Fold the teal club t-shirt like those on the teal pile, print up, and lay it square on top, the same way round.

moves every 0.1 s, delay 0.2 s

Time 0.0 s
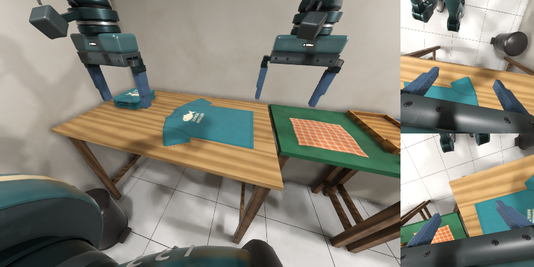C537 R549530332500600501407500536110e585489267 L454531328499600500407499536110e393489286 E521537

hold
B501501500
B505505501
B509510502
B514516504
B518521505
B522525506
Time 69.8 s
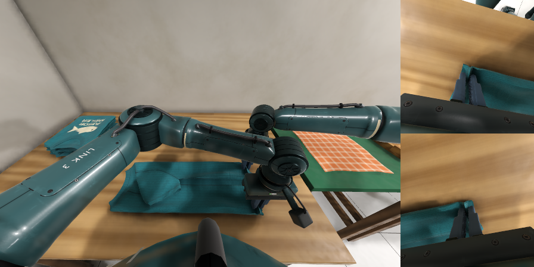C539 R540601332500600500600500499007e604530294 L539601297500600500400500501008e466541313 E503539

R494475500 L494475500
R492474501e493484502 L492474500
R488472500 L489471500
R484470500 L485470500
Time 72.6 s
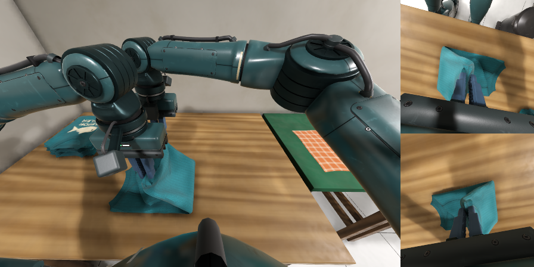C539 R468564333500600500600500499007e538512305 L468564298500600500400500501008e394526302 E503539

hold
R500499501
hold
R499500500
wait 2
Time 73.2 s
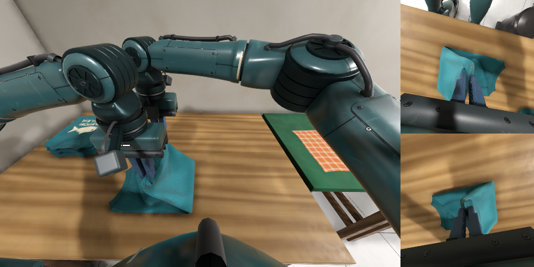C539 R468564333500600500600500499007e538512305 L468564298500600500400500501008e395526302 E503539

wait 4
R501500500
R502500501 L501500501 B500500502
R504500501500501500500 L503500501500501500500 B500501504
R506500501 L505500501 B500502505
R508500501500501500500 L506500501500501500500 B500502507
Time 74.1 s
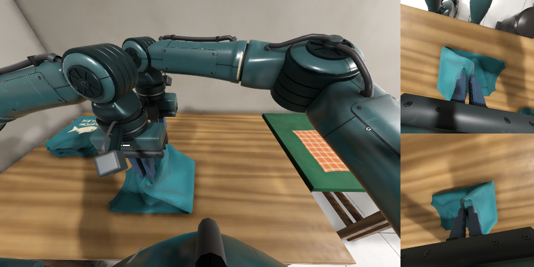C539 R468564333500600500600500499007e538512306 L468564298500600500400500501008e395526302 E503539

R509500501500502500500 L507500501500502500500 B500503509
R511500502500503500500 L509500502500503500500 B500503511
R513500502500503500500 L510500502 B501504512
R515500501500503500500 L511500502500502500500 B501504514
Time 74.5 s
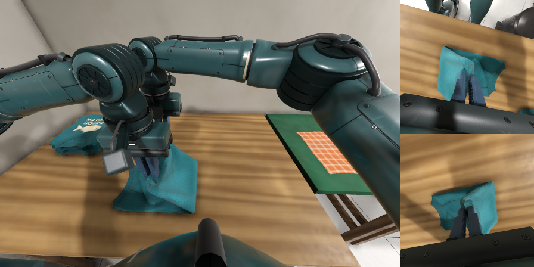C539 R471564333500600500600500497007e541512306 L470564298500600500400500504008e397526303 E503539

R517500502500503500500 L513500502500503500500 B500505516
R518500502500503500500 L514500502500504500500 B500505517
R519500501500503500500e517496500 L515500501500504499500 B500505518
R521500501500504500500e519495499 L516500502500504499500 B501505520
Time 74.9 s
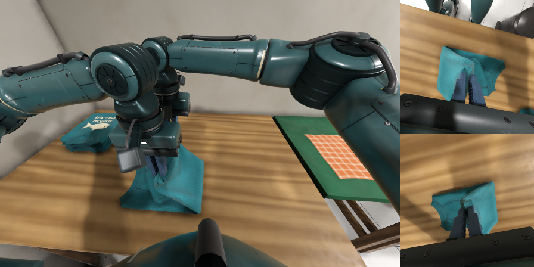C539 R477564334500600500600500492007e548511307 L475564299500600499400500507008e402526306 E503539

R522499501500504499500e520495498 L517500502500504500500 B501506521
R524500501500505499500 L518500502500505500500 B500506522
R524500500499505500500 L518500501500505500500 B500507523
R525500500499505500500 L519500500500505500500 B500507524
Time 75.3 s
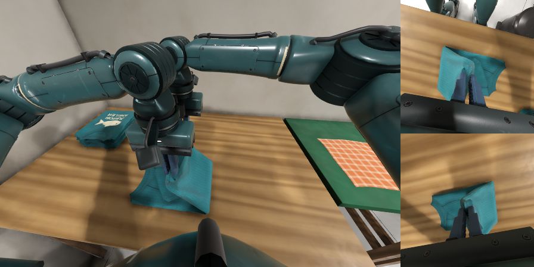C539 R486563335500600500599500487007e556509307 L482564300500600499401500513008e409525310 E503539

R525500500500505500500 L520500501501505500500 B501507524
R526501499500505500500 L520500500500505500500 B501507524
R527500498500505500500 L521500500500504500500 B501507525
R526500498500505500500e524497493 L520500500500505499500 B500507525
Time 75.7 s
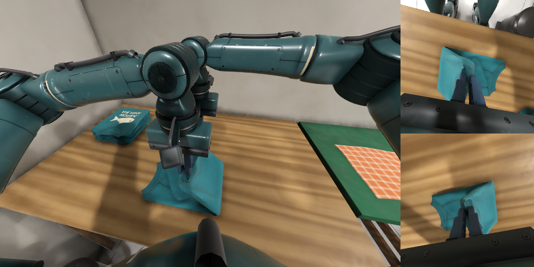C539 R497564335500600500598500480007e566509306 L490564301500600500402500521008e417524313 E503539

R526499498500505500500e523496492 L520500499500505499500 B500507525
R526499497500505500500e523498492 L520500498500505500500 B500507525
R526500497500505500500e523500492 L520500498500505500500 B501507525
R524500496499504500500e522500491 L519500498500505500500 B501507524
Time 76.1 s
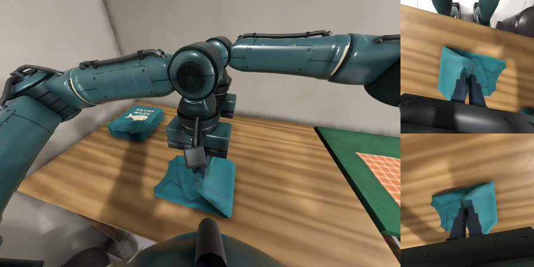C539 R508563334500600500596500472007e577509303 L498564301500600500404500528008e426524315 E503539

R524500496499504500500 L519500498500504500500 B500507523
R523500495500504499500 L518500498500504500500 B500507523
R523500495500505499500 L518499497501505500500 B500506522
R521500496500504500500 L517500497500504499500 B501506521
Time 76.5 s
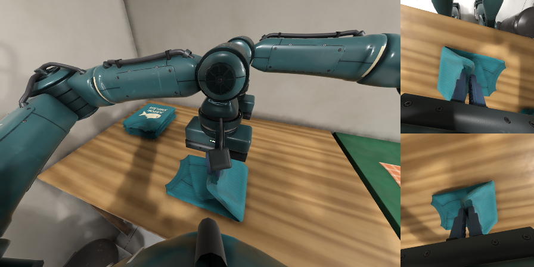C539 R518563332500600499594500466007e586509299 L507564300500600499406500534008e435523316 E503539

R520500496500504500500 L516500497500504500500 B501505519
R519500495500504500500 L514500497500504500500 B501505518
R517500495500503500500 L513500497500503500500 B500505517
R516500495500503500500 L512500497500503500500 B500505516
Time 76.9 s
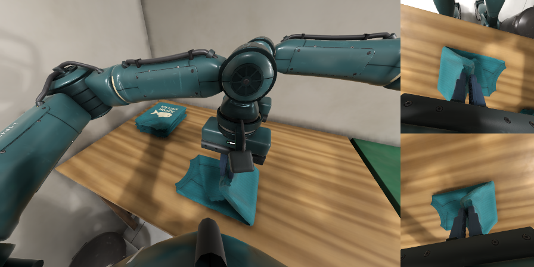C539 R527563331500600500592500460007e594510295 L514564298500600500408500540008e442523316 E503539

R514500496500503500500e511498491 L511500497500503500500 B500504515
R513500497500503500500 L510500498500502500500 B500504513
R511500497 L509500498500502500500 B500503511
R508500497500501500500 L506500499500502499500 B500502508
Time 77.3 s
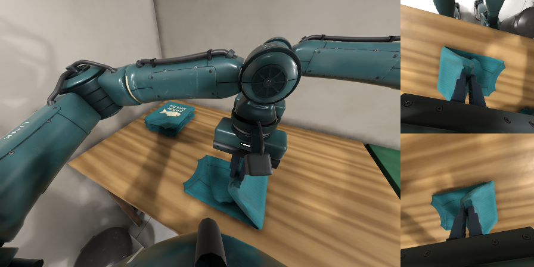C539 R534564329500600500590500456007e600510292 L519564297500600500410500544008e448522316 E503539

R507500498500501500500 L505500499 B500502507
R505500498 L505500499500501500500 B500502505
R503500499500501500500 L503500499 B500501503
hold
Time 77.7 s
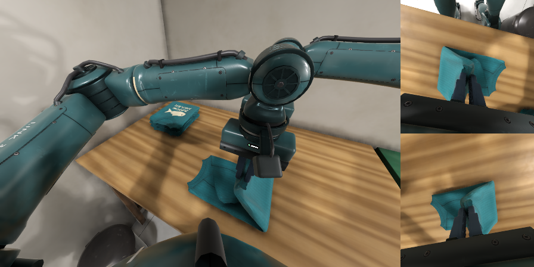C539 R538564327500600500589500454007e603511289 L522564297500600500412500547008e450522316 E503539

hold
hold
hold
R494504503 L494503503
R487507507500499500500 L487507507500499500500
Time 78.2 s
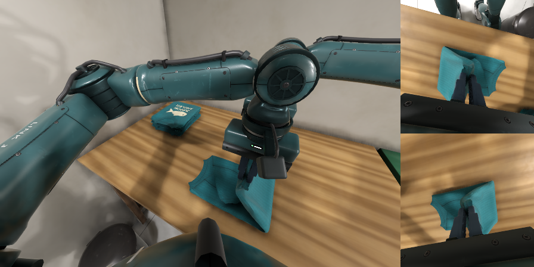C539 R539564327500600500588500453007e604511289 L523564296500600500412500547008e451522316 E503539

R483510509 L483511509
R482512510 L483513509
R481516510 L482515510
R479520511 L479518512
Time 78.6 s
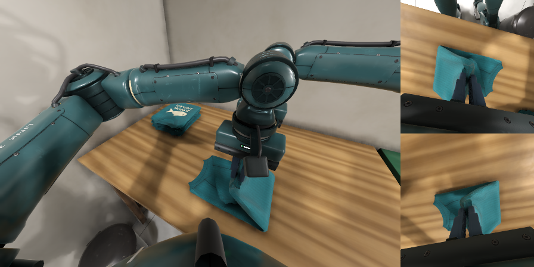C539 R535566329500600500589500454007e600511292 L519567299500600500411500546008e447524316 E503539

R479523511 L478523511
R480526511e480508514 L479526511
R483528509 L482528510
R485529508 L485529508
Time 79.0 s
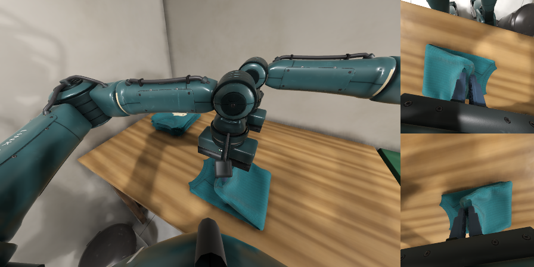C539 R527573334500600500589500454007e592515299 L511573303500600500411500547008e437530317 E503539

R487529506 L488529506501500500500
R490527505 L491528505
R494524503 L494525504
R496522502500500500500e495508504 L496522503
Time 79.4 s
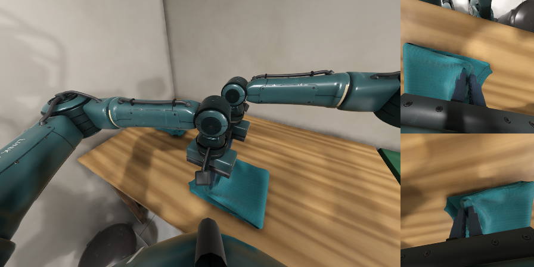C539 R520586337500600500589500454007e586520303 L503586307500600500412500547008e429537317 E503539

R499518501 L498518501
R499516501 L499516500
R499509500 L500509500
R500503500
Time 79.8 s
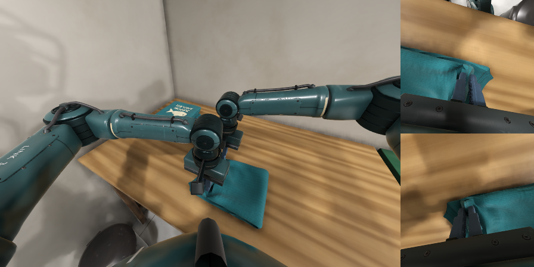C539 R518596339500600500589500454007e583524306 L502596308500600500412500547008e427542317 E503539

hold
hold
hold
hold
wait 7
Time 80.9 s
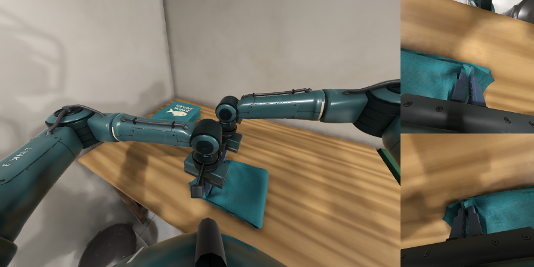C539 R518598339500600500589500453007e583525306 L501598308500600500412500547008e427543316 E503539

R499500500500500500513 L499500501500500500512
R498500501 L498500501
R497500502 L497500502
R497501502 L497501502
R494501503 L494502503
R491502505 L491502504
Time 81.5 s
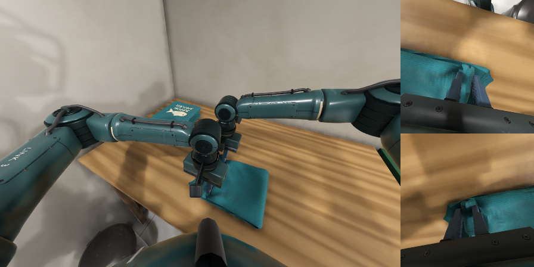C539 R517598339500600500589500453020e582525306 L501598308500600500412500547020e426543316 E503539

R488502506 L488502506
R487501507 L487501507
R486501508 L486501507e485497496
R485501508 L485501508e485495496
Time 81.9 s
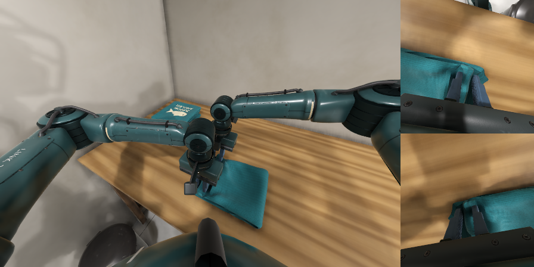C539 R513599341500600500589500453020e579526308 L497599310500600500412500547020e422544315 E503539

R485501507 L485501508e486496496
R486500507e484500503 L486500508e487500495
R487498508e485498503 L486498507
R487497507 L487497506
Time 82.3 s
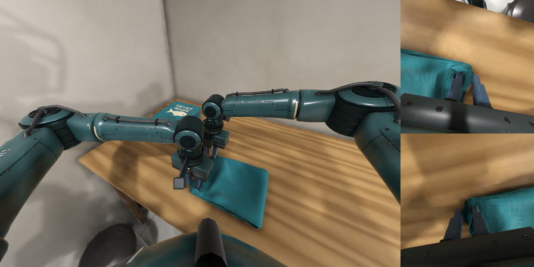C539 R507599344500600500589500454020e572528309 L491599313500600500412500547020e416542314 E503539

R489495506 L489494506
R492490505 L492490505
R497485502 L497486501
R503483498500500500510 L503483498500500500510
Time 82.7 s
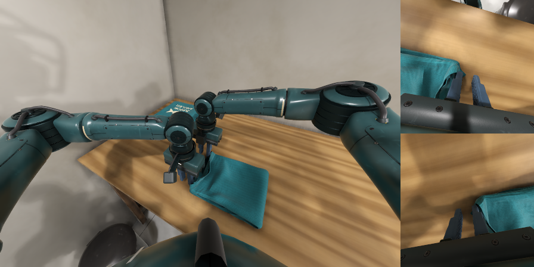C539 R502598347500600500589500453020e566528310 L486598316500600500412500547020e411542312 E503539

R510485494 L510484495
R515489492500500500517 L515489492500500500515
R518494491 L518494491
R518497490500500500507 L519497491500500500507
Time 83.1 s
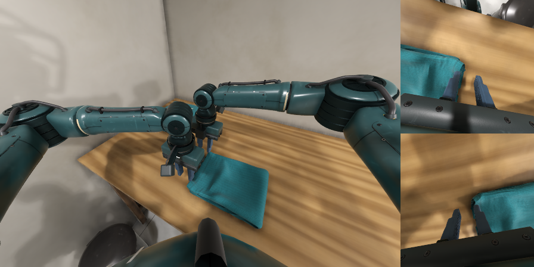C539 R503591346500600500589500453030e568525310 L487592315500600500412500547030e411539312 E503539

R516499491e516495495 L517499491
R513500493e513494495 L513500493
R507500496 L507500496
hold
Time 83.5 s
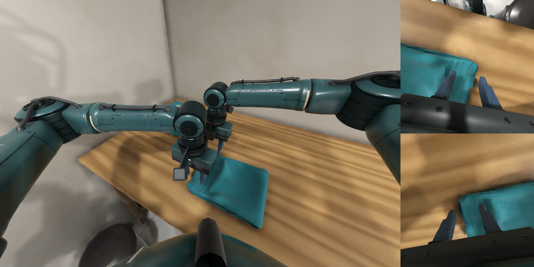C539 R510590342500600500589500453046e576523308 L494590312500600500412500547046e419538315 E503539

R500500500
hold
R500501500500500500504 L500501500500500500504
R501505500 L501505500
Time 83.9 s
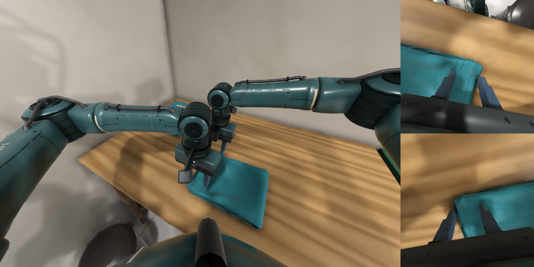C539 R512590341500600500589500453046e578522307 L496590311500600500412500547046e421538315 E503539

R502509499 L501509499499500500500
R503514498499500499500 L502514499499500499500
R503517497 L502517499
R503519498500500499500 L502519499
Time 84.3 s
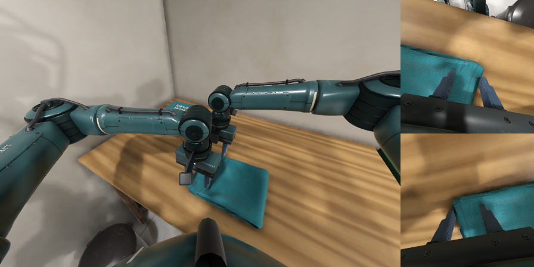C539 R513592341500600500588500453050e578523307 L496593310501600500412501547050e421539315 E503539

R503519498500500499500 L503519499500500499500
R503516497499500499500 L502516499499500499500
R502512498 L501512500
hold
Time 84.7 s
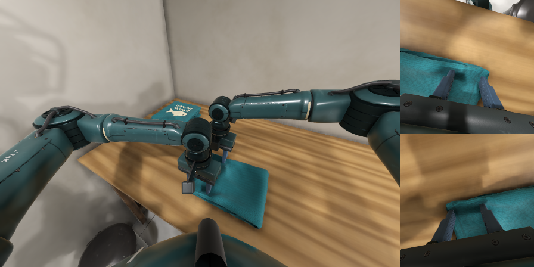C539 R514600340502600499589498454050e578527308 L497600310502600499412502547050e421544315 E503539

L500503500
L500503500
hold
R501503499500500500493 L500503500500500500493
R502504499 L501503500
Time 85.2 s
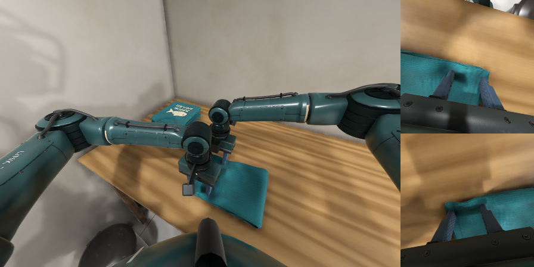C539 R514602340502600499588498453050e578528308 L497602310502600499412502547050e421545315 E503539

R503504498500500500490 L502504499500500500494
L503504499
R502504499499500500493 L502503499500500500495
R503504498 L503503498
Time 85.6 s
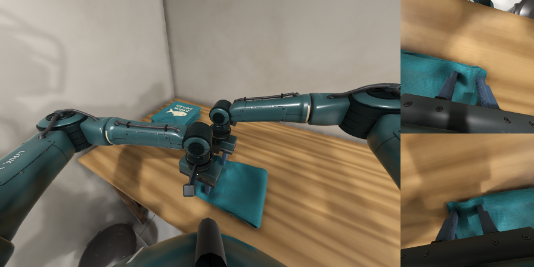C539 R515602340502600499589498454040e579528308 L498602310502600499412502547039e422545315 E503539

R504504498500500500495 L503504498499500500494e502498501
R504504498 L503504498
R504504499499500500494 L502503499500500500494
R504504499 L503503498
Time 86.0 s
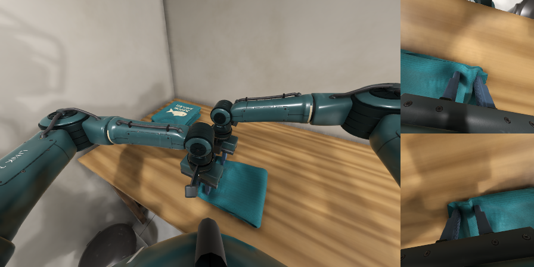C539 R516601339502600499589498454029e580528308 L499602309502600499412503547030e423545316 E503539

R504504498500500500494 L503504498499500500494
R504504498 L503504498
R504504498499501500490 L503504498499500500490
R504504498499501499490 L503504498500500500490
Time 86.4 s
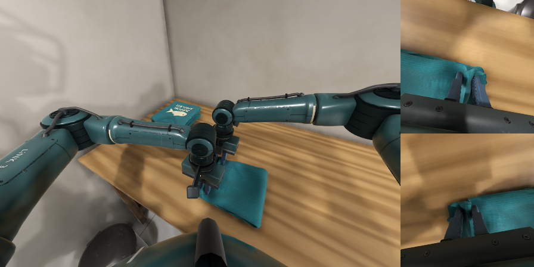C539 R517601339502600500589498454019e581528307 L500602309502600499412503547020e424544316 E503539

R504504498499500499494 L503504498500500500494
R504504499500500500495 L502504498499500500494
R503504499500500500500 L501504499499500500500
hold
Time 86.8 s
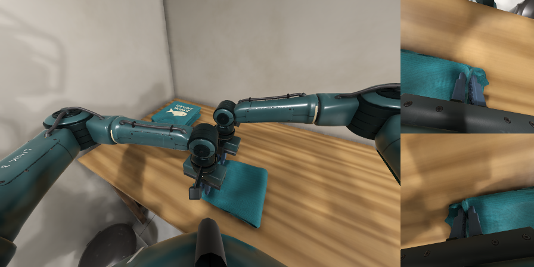C539 R518601338502600499588498453007e582528307 L501602308503600499412502547009e425544316 E503539

hold
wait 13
R498501501501500503511e502498499 L498501500502500504509
R494498503503500507524 L495498502503500508522
R493497504503500506500 L493497503503500507500
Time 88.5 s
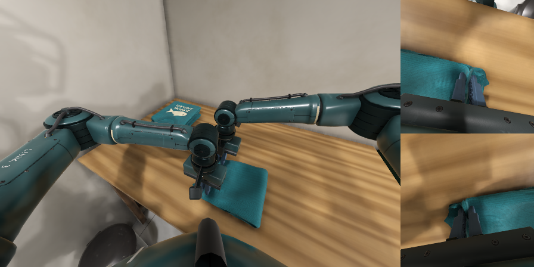C539 R518601338502600500588498453007e583527307 L501602308503600499411503546009e425544316 E503539

R493496504501500503525 L493496504501500503523
R492497504500500500500 L492497504500500500500
R492498503499500499521 L492498504499500498520
R492500504499500498500 L493499504
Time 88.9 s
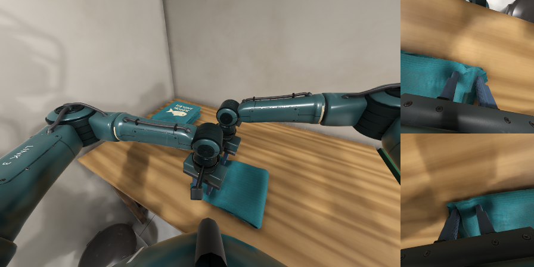C539 R515600339495600503588506453038e584527306 L499601309495600503412494546039e427542317 E503539

R493500504499500498518 L493500504499500498518
R494501504499500497500 L493501503499500497500
R494501503498500497500 L493502503498500496500
R495504502497500495500 L496504502498500495500
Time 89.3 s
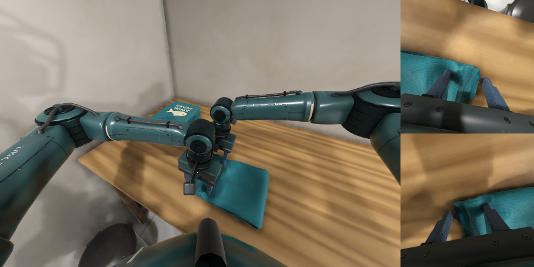C539 R512600341497600501588503453068e579527307 L496600311497600501411497546068e423542316 E503539

R498505501497500494500 L499505501497500495500
R500507500497500494500 L500507500497500495500
R500507500498500495500 L500508501497500495500
R500506500
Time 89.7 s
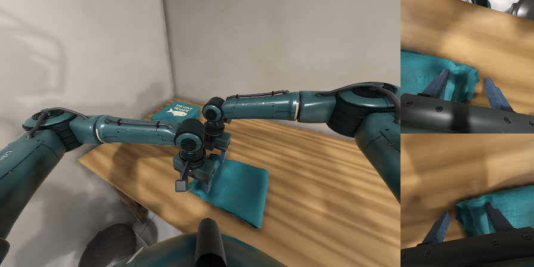C539 R510601342504600498588495453072e573528309 L494601312504600498412504546072e417544314 E503539

hold
hold
R501502500499500499496 L500502500500500499496
R502501499499500498490 L501501499499500498490
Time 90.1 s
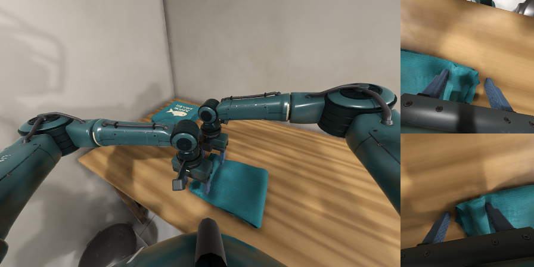C539 R510602342509600496588490453072e570529310 L494603312509600495412510546072e414546313 E503539

R503502499499500498500 L503502499499500498500
R504502499499500499494 L504502498499500499484
R504502498499500499500 L505502497499500498500
R504502498499500499490 L505502497499500498480
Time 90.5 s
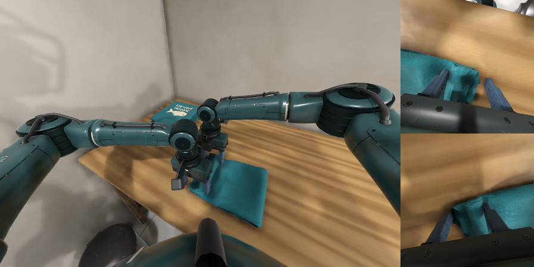C539 R511602341511599495588488454062e569529310 L494603312511599495412512546072e413547312 E503539

R505502498499500498490 L504502498499500498500
R504501498499500498495 L504502498499500498490
R504502498499500498500 L504502498499500498500
R504502498499500498493 L503501498499500498494
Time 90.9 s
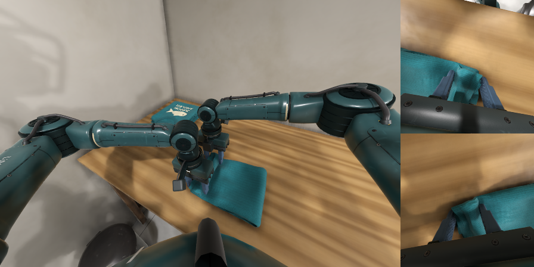C539 R512602341513599493588485454047e569529310 L496603311513599493412514546050e414547313 E503539

R505502498499500498500 L503501498498500498500
R504501499498500498494 L503501499498500497494
R504502498498500497500e494497501 L503501499498500497500
R503502498498500496493 L503501499499500497493
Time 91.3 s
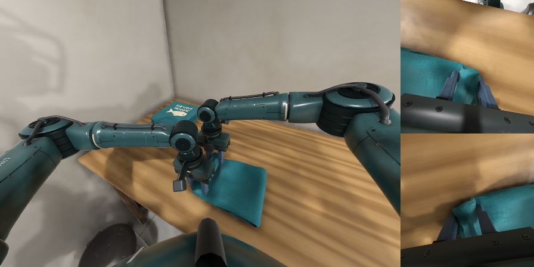C539 R513602340516598492587482454036e569528310 L497603310516598492413518546036e413548312 E503539

R504502498 L503502499499500497500
R503502499499500498494 L503502499499500498494
R504502499 L503502498
R503503499500500500490 L502503498499500500490
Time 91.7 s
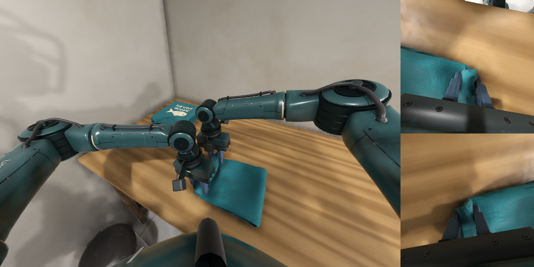C539 R515602339520597489586477455024e567527311 L499603309521597490414523546024e412550312 E503539

R504503499500500500490 L502503498500500500490
R503504499500500500494 L502504499500499501494
R502505499500500500494 L501504500500500501494
R502505500500500500495 L500504500499500501495
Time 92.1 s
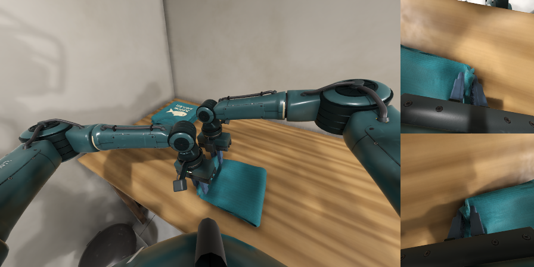C539 R516602339522597489586476455012e567527311 L500603309522597489415525546013e413550312 E503539

R501505500500500500495 L499504500499500501495
R501505500500500501495 L499504500500500501495
hold
hold
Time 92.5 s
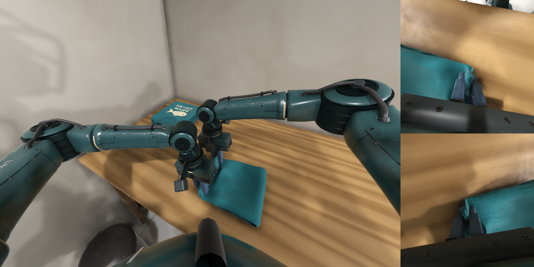C539 R516602339522597489586475455009e567527311 L500602309522597489414525545010e413550312 E503539

hold
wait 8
R501501500 L500500500
R502496500 L500496500
R502491500500500501500 L501490499500500502500
